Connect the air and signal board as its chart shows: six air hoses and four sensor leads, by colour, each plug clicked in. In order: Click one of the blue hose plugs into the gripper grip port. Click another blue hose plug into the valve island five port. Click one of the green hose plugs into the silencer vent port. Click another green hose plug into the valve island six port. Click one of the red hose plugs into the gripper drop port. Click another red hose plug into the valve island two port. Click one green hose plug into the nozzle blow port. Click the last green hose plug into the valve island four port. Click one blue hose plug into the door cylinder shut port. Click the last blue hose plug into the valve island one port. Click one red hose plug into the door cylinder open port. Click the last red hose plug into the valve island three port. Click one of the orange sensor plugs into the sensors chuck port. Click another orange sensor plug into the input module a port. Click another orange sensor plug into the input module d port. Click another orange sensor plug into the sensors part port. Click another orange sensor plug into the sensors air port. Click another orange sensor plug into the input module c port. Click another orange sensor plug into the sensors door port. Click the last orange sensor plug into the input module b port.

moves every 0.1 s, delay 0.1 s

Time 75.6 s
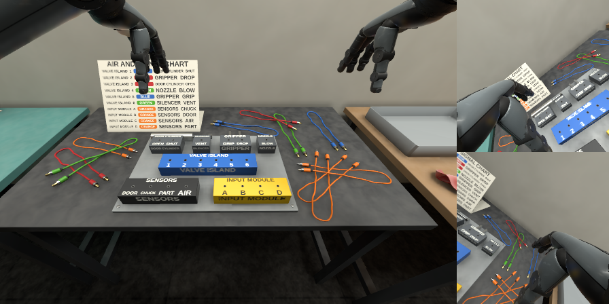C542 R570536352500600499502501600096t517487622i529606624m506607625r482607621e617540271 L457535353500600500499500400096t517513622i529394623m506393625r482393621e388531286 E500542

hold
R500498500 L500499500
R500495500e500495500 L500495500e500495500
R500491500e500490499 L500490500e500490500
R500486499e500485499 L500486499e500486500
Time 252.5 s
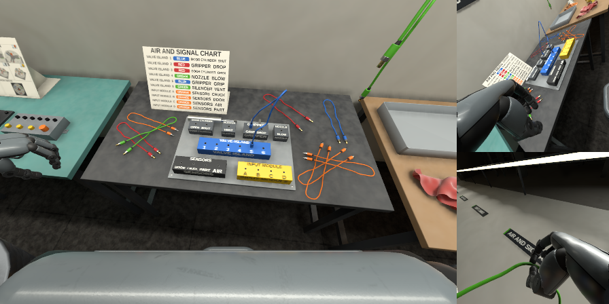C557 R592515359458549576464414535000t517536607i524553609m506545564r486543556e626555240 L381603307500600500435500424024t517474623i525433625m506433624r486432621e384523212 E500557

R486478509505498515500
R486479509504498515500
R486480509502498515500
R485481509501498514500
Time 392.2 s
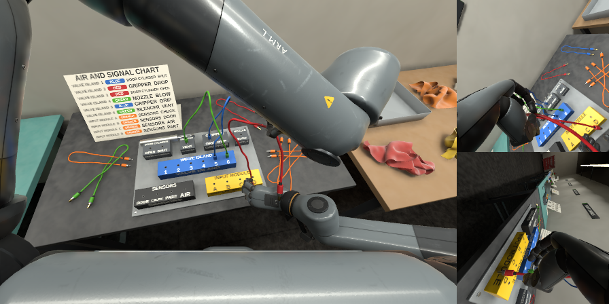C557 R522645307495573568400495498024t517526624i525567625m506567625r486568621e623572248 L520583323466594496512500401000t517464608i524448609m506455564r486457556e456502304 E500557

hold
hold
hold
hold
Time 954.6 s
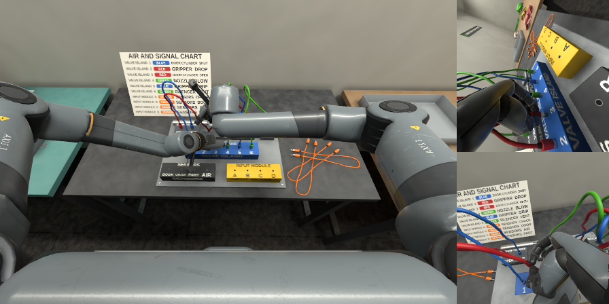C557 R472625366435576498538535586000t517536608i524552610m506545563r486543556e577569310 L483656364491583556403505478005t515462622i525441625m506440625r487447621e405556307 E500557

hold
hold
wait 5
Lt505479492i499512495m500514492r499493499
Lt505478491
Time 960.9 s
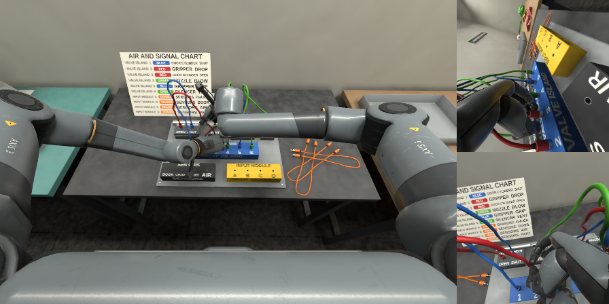C557 R475629370435576498538535586000t517536608i524552610m506545563r486543556e577570309 L483658363495577563403510480021t514472623i525434624m506434625r484414621e405559307 E500557

L501499500i500502500m500501500r500504500
Lt501500500r500505500
Li500503500r500505500
Lr500505500
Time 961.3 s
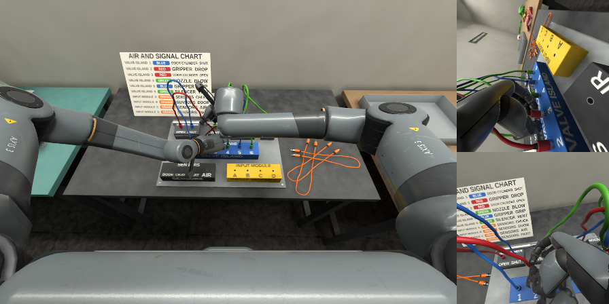C557 R475629370435576498538535586000t517536608i524552610m506545563r486543556e577570309 L483657363495577563403510480021t516472623i525433625m506434624r484419621e406558307 E500557

Lr500505500
Lr500505500
Lr500504500
L499500499t500497500i500505500m500504500
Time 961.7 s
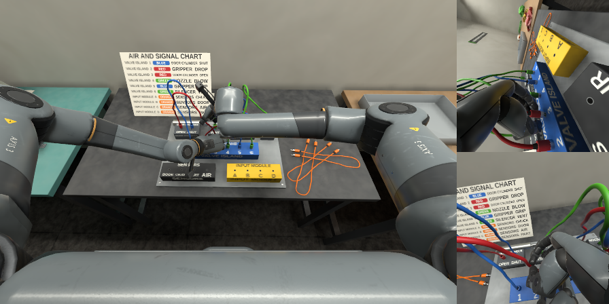C557 R475629370435576498538535586000t517536608i524552610m506545563r486543556e577570309 L483657363495577563403510480021t517472623i525434625m506434624r485426621e406558307 E500557

Lt500496500i499506500m500505500r500504500
Li500504500m500505500r500504500
Lt500496500i500500499m500505500r500504500
Lt500496500m500500499r500504500
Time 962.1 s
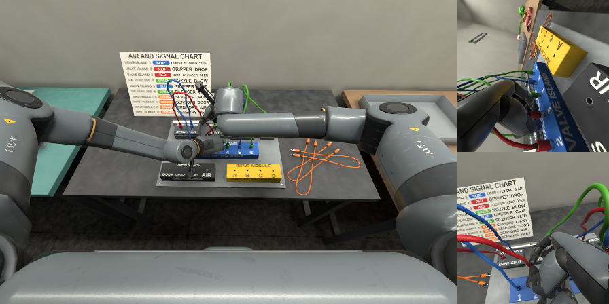C557 R475629370435576498538535586000t517536608i524552610m506545563r486543556e577570309 L483657363495577563403510480014t517469623i525438625m506438625r485430621e405558307 E500557

Lm500499500r500504500
Lt500496500i500499500r500504500
L500500500t500496500r500504500
Lt500496500r500504500
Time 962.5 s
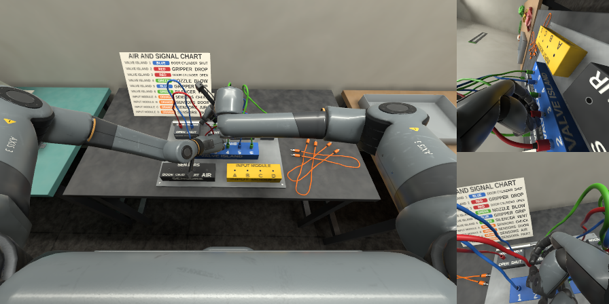C557 R475629370435576498538535586000t517536608i524552610m506545563r486543556e577570309 L483658363495577563403510480011t517465624i525436624m506438625r486435621e405558307 E500557

Lt500498499i500501500m500502499r501506500
Lt502485494i499510497m500506497r501506500
Lt504472487i499517494m500511496
Lt505466482i498521492m500512495r500502500
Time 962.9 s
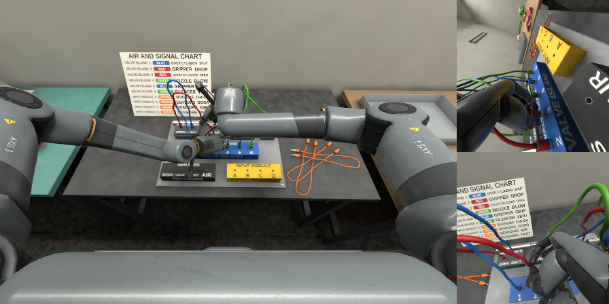C557 R475629370435576498538535586000t517536608i524552610m506545563r486543556e577570309 L483658363495577563403510480008t517462623i525436625m506438625r486441621e405558307 E500557

Lt505468483
Li498521491m500513494
Lt505473487i498519493m500512495
Lt504479491i499516495m500510496
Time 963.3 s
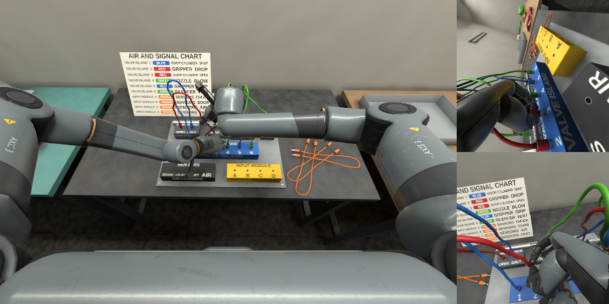C557 R475629370435576498538535586000t517536608i524552610m506545563r486543556e577570309 L483658363495577563403510480005t516459622i525437624m506439625r487443621e405558307 E500557

hold
hold
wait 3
L499500501t503485494i499510496m500506497
Lt501497499i500502499m500502499
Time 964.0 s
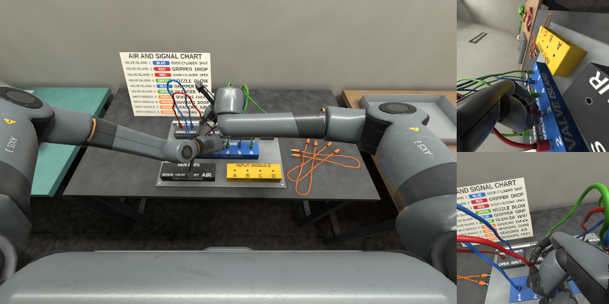C557 R475629370435576498538535586000t517536608i524552610m506545563r486543556e577570309 L483658363495577563403510480005t516460623i525437625m506439625r487443621e405558307 E500557

Lt500501500i500499500m500499500r500499500
Lt500502500i500499500m500499500r500498500
Lt499502500i500499500m500498500r500497500
Lt500502500i500498500m500498500r500497500
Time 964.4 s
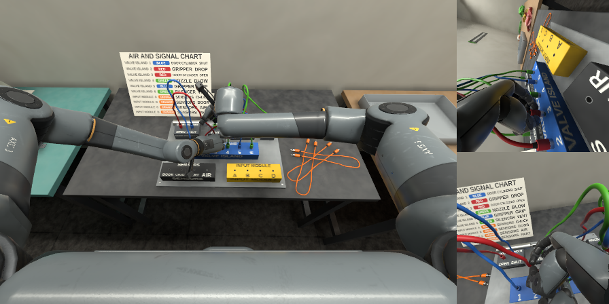C557 R475629370435576498538535586000t517536608i524552610m506545563r486543556e577570309 L483658363495577563403510480010t517462623i525435625m506437625r486442621e405558307 E500557

L501500500499500501500t500508500i500496500m500495499r499494500
L503499500499499502500i500496500m500496500
L504498499498499503500t500507501m500499500r500496500
L503498499498499503500i500501500r500498500
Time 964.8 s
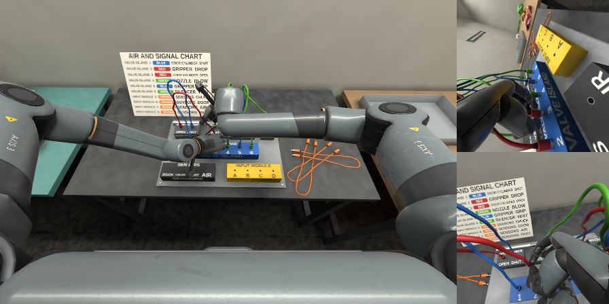C557 R476629370435576498538535586000t517536608i524552610m506545563r486543556e578570309 L483657363493578562403508479021t516469623i526431625m506433625r486436621e407557308 E500557

Li500504500m500502500
L501499500500500501500
hold
hold
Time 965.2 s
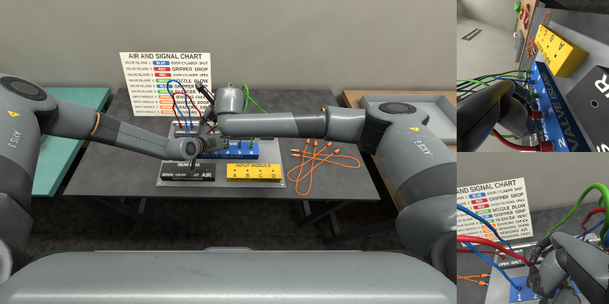C557 R475629370435576498538535586000t517536608i524552610m506545563r486543556e577570309 L484657363490579561403505478021t516472624i525434625m506435625r486435621e409555309 E500557

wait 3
Rt501507497
Lt501495500i500504500m500504500r500503500
Lt501494500i500505500m500505500r500504500
Li499505500m500506500r500504500
Lt500495500i499506500m500506500r500504500
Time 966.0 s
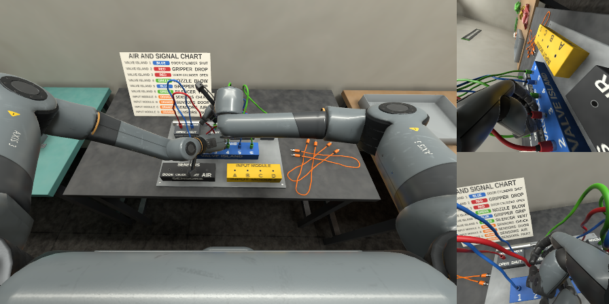C557 R475629370435576498538535586000t517536608i524552610m506545563r486543556e577570309 L484657363490579561403505478014t517468624i525437625m506438625r486437621e409555309 E500557

Lt500495500i500501500m500506500r500504500
Lt500497499i500503499m500501499r501506500
Lt502482493i499510496m500504497r501506500
Lt504470486i499518493m500508495
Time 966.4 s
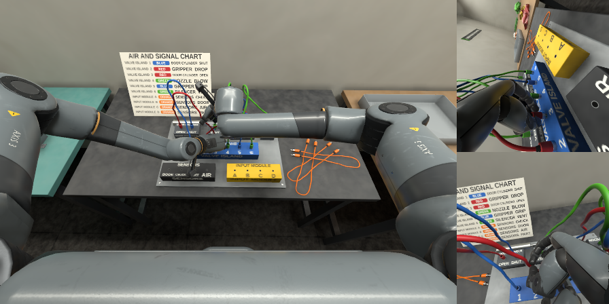C557 R475629370435576498538535586000t517536608i524552610m506545563r486543556e577570309 L484657363490579561403505478009t517466624i525439625m506441626r486442621e409555310 E500557

Lt504469485i498519492m500510495
Li498520492m500511495r500501500
Li498521491r500501500
Lt505471486
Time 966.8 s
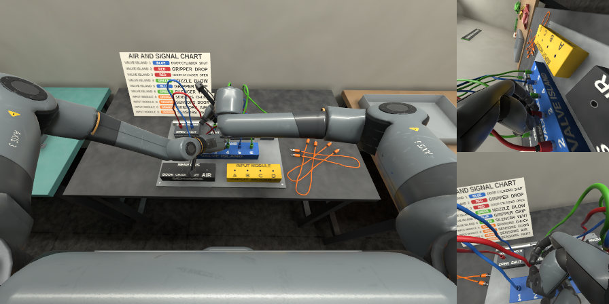C557 R475629370435576498538535586000t517536608i524552610m506545563r486543556e577570309 L484657363490579561403505478005t516462623i525439625m506441625r487446621e409555309 E500557

Lt505470485m500512495
hold
Lt505469484i498522490m500512494
Lt505468484i498523490
Lt506468483m500513494
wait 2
Lt504478490i499516494m500509496
L499500501t501495498i500504499m500502499
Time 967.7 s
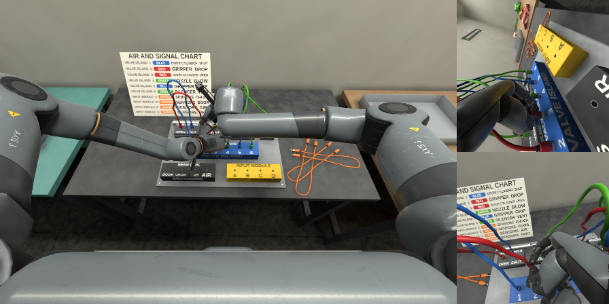C557 R475629370435576498538535586000t517536608i524552610m506545563r486543556e577570309 L484657363490579561403505478005t516462623i525439625m506441625r487447621e409555309 E500557

Lt500501500i500499500m500499500r500499500
Lt500501500i500499500m500498500r500498500
Lt500501500i500498500m500498500r500497500
Lt500502500i500498500m500498500r500497500
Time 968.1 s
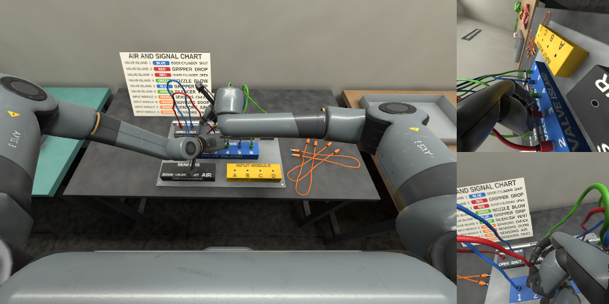C557 R475629370435576498538535586000t517536608i524552610m506545563r486543556e577570309 L484657363490579561403505478009t517464623i525437625m506439626r487446621e408555309 E500557

Lt500507500i501495499m500495499r499491500
L500500499t500507500i501495499m500495499r499491500
Lm500497499r499492500
Li500501500
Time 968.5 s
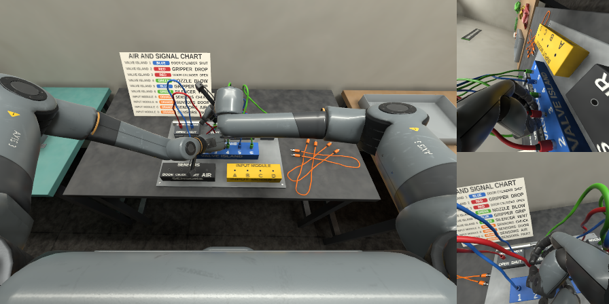C557 R475629370435576498538535586000t518536608i524552610m506545563r486543556e577570309 L484657363490579561403505478018t517469623i525433624m506435625r486438621e408555309 E500557

L501500499
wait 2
Li500501500
Lm500501500
hold
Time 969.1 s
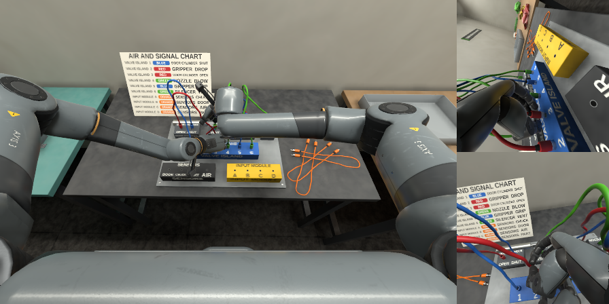C557 R475629370435576498538535586000t518536608i524552610m506545563r486543556e577570309 L484657363490579561403505478021t517471623i525434624m506434624r486434621e409555309 E500557

Lt500500501
hold
Lt500497500i500504500m500504500r500504500
Lt500495500
Lt500495500i500504500m500505500r500504500
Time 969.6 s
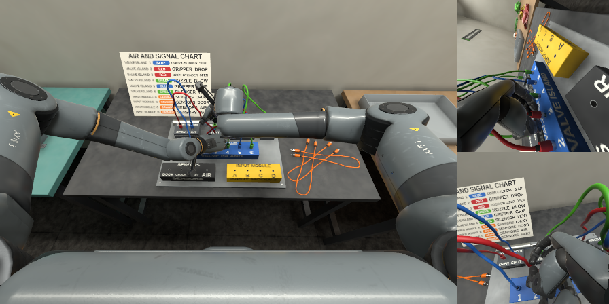C557 R475629370435576498538535586000t518536608i524552610m506545563r486543556e577570309 L484657363490579561403505478019t517471624i525435624m506435624r486435621e409555309 E500557

Lt500496500i500504500m500498500r500505500
Lt500496500i500504500
Lt500496500i500499500m500497500r500505500
Lt500498500r500505500
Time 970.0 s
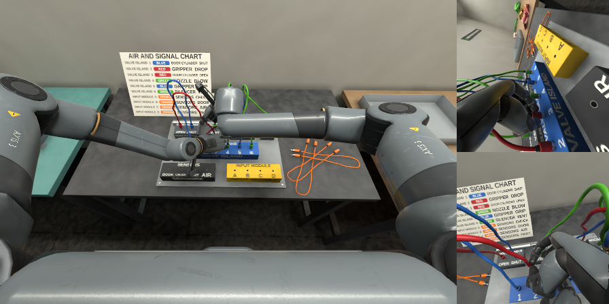C557 R475629370435576498538535586000t518536608i524552610m506545563r486543556e577570309 L484657363490579561403505478012t517466624i525439625m506437625r486441621e409555309 E500557

Lt502488496i499508498m500505499r500502500
Lt503475489i499517494m500509497r500501500
Lt505465481i498524490m500512495
Lt504472486i498520492m500509496
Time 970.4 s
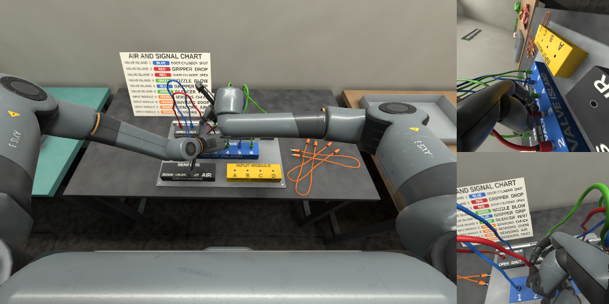C557 R475629370435576498538535586000t518536608i524552610m506545563r486543556e577570309 L484657363490579561403505478007t517462623i525439625m506438624r487445621e409555309 E500557

Lt504478490i499517494m500507497
hold
Lm500508497
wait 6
Lt503485495i499514495m500514493r499492499
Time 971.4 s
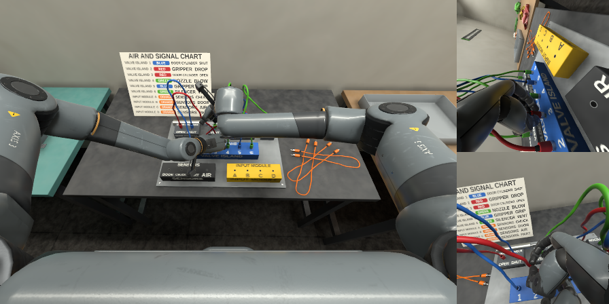C557 R475629370435576498538535586000t518536608i524552610m506545563r486543556e577570309 L484657363490579561403505478006t516461622i525439625m506437624r487445621e408555309 E500557

Lt505479492
Lr499492500
Lt504477490m500511494r499489501
Lr499488501
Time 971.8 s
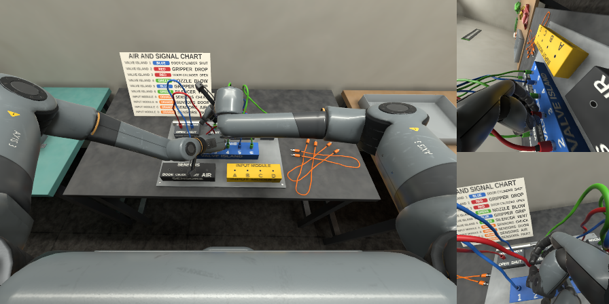C557 R475629370435576498538535586000t518536608i524552610m506545563r486543556e577570309 L484657363490579561403505478006t517462623i525440625m506439624r486436620e409555309 E500557

Lr499489501
Lr499489500
hold
hold
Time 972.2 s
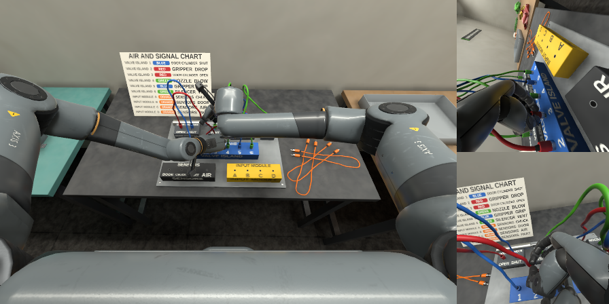C557 R475629370435576498538535586000t518536608i524552610m506545563r486543556e577570309 L484657363490579561403505478006t517462623i525440625m506439624r485422621e409555309 E500557

hold
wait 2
L499500499499502493500
L497501499497504487500
L493503501495503492500e476527477
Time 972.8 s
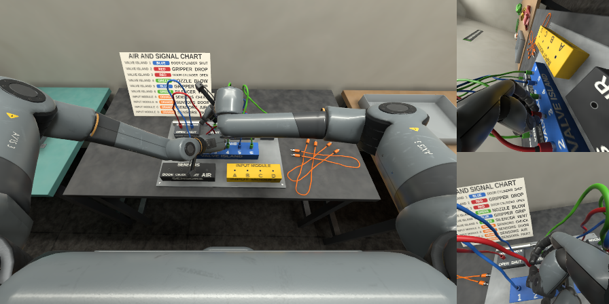C557 R475629370435576498538535586000t518536608i524552610m506545563r486543556e577570309 L484657363494579561403509479006t516462623i525440625m506439624r484419621e405558307 E500557

L496504503493500500500
L502505501497499504500
L503507498504499506500
L499508497508499502500
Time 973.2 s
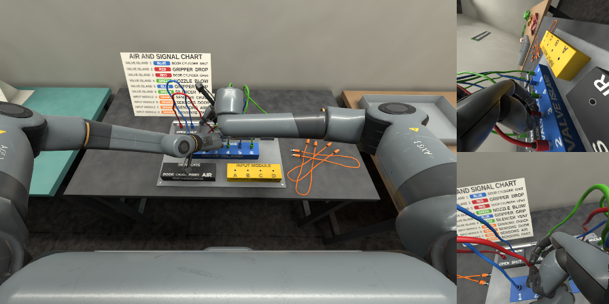C557 R476629370435576498538535586000t518536608i524552610m506545563r486543556e578570310 L483658364499583556403513480006t516462623i525440625m506439623r484419621e402562305 E500557

L496509495509501497500e495512494
L494509496505503492500e491516490
L493510499498504491500
L493511502492503494500
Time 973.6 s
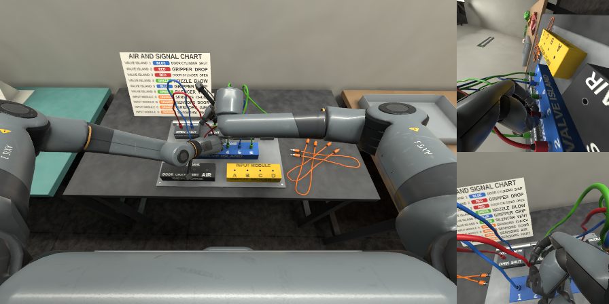C557 R475629370435576498538535586000t518536608i524552610m506545563r486543556e577570310 L483658363503576565403519483006t516461622i525440625m506438624r484419621e401563304 E500557

L495511503489501499500
L497511504490499505500
L500512504492497509500
L503513500497497510500e509505505
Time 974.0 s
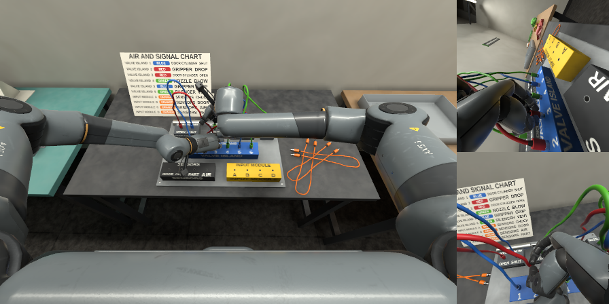C557 R475629371435576498538535586000t518536608i524552610m506545563r486543556e577570310 L482658364508582557404521483005t516461622i525439625m506438623r484419621e402561306 E500557

L503513497504498509500e513498509
L499512497505500504500e506505503
L496511497502502497500e491517490
L494511497500502496500e489518488
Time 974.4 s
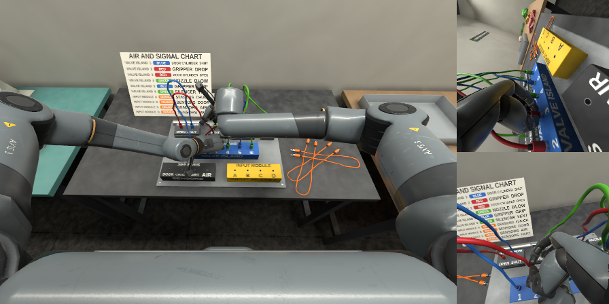C557 R475629370435576498538535586000t518536608i524552610m506545563r486543556e577570310 L483659364499581559403513480006t515461622i525439625m506438623r484419621e404561306 E500557

L495511498
L497506499
L498500499
L499498499
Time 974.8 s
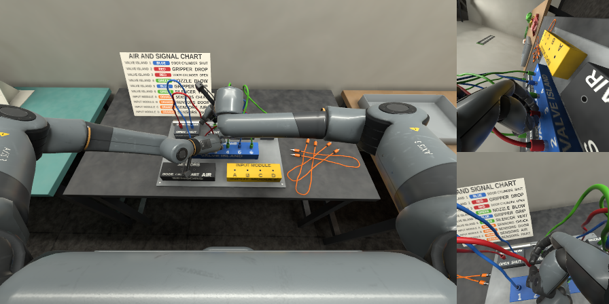C557 R475629370435576498538535586000t518536608i524552610m506545563r486543556e577570310 L483659364503580560403517482006t516460622i525439625m506437624r484419621e401564304 E500557

hold
L499499498500500500500
hold
Lt504481492i499513496m500511495
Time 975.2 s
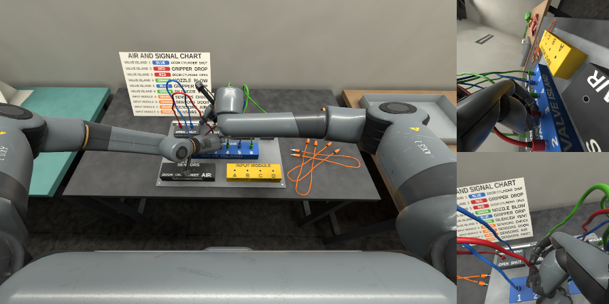C557 R475629370435576498538535586000t518536608i524552610m506545563r486543556e577570309 L482659363503581559403516482006t517461622i525439625m506438624r484419621e401563303 E500557

Rt501505497i500495496m500499501r500500501 L499499499t502491497i499506498m500505498
Rt500499499i500503498m500499505r500499505 L499499500t500501500i500499500m500499500
R500499499t500493500i501511499m500499510r500498507 Lr500499500
Rt500492500i501512499m500501508r500499506 Lt500502500i500499500m500499500r500498500
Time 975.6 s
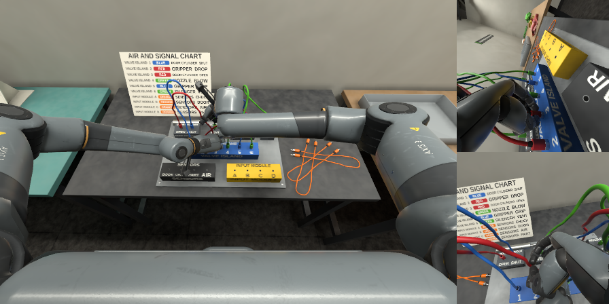C557 R475629370435576498538535586000t518536607i525554609m506544566r487542559e577570309 L482659363503581559403516482009t517462622i525437625m506436624r484419621e401563303 E500557

Rt500491500i501510500m500500506r500500506 L500497497t500502500i500499500m500499500r500497500
Rt500496500m500500503r500499504 L500494494t500504500i500497499m500497499r500495500
R503496500i500501500 L500490488t500508500i500495499m500495499
R506491500 L500485483t500508501i500497500m500495500r500499500
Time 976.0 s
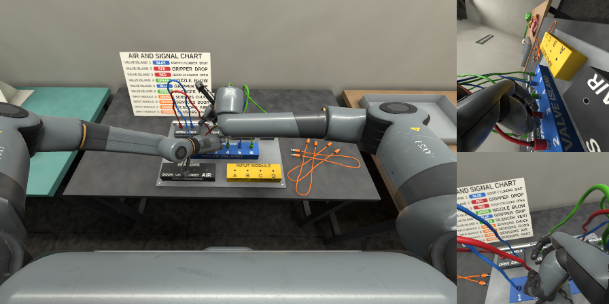C557 R476629370435576498538535586011t518527607i526565609m506544574r487541566e578570309 L482657361503581559403516482014t517465622i525435625m506433624r484415621e400562303 E500557

R510486500t500501500 L499481478t500507501i500499500m500497501r500502500
R513482500 L499478474m500501501r500504500e490477495
R514480500500499499500 L496476472500499500500m500503500r500504500e489475493
R514479498499497498500 L491476472499498500500t500501500m500503500r500505500e486476489
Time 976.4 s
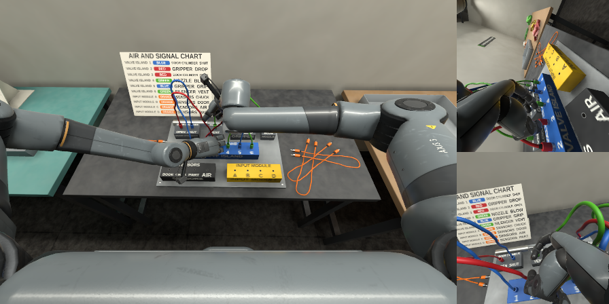C557 R480623370435576498538535586010t518528607i526564609m506544574r487540566e582567308 L482648351503581559403516482024t517472623i525433625m506430625r484417621e396554301 E500557

R513481495499494496500e508490499 L480480475497495500500t500501500r500505500e482478483
R511485492499490493500e508479501 L469484480496492500500r500505500e479481477
R507490488499486489500 L461488485495489500500r500504500e473485467
R504492485499483487500 L455490488494487499500r500504500e473490460
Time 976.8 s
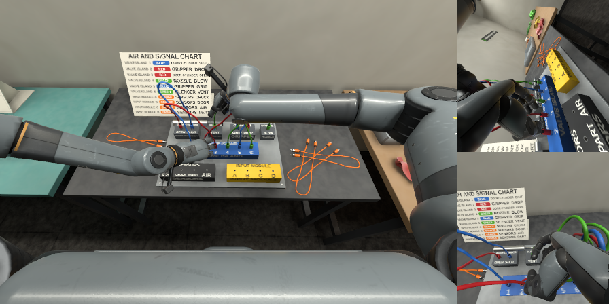C557 R485616367442581490531533589009t518528607i526564609m506544575r487540566e586560308 L471640341497583555405516472024t517473623i525433625m506433625r485422621e388544293 E500557

R503494484500481486500 L451492490493486499500r500505500
R503494484501481485500 L451493492493486499500r500505500
R504494484502481486500 L452495497494486499500r500505500
R505494483503481486500 L451498502494486499500r500504500
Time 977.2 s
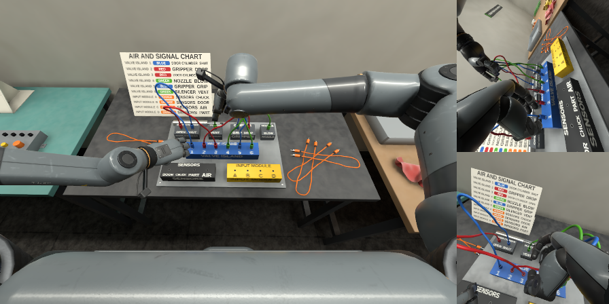C557 R488613360465591478511528595009t518528607i526564609m506544575r487540566e586551309 L450637337488589545414513451024t517473623i525433625m506433625r485428621e377539275 E500557

R505495483504482486500 L451500507493486498500r500504500
R504496483504482487500 L450502510494486497500
R504498484505482487500 L450503512494486497500
R505501486506482488500 L450503512494487497500
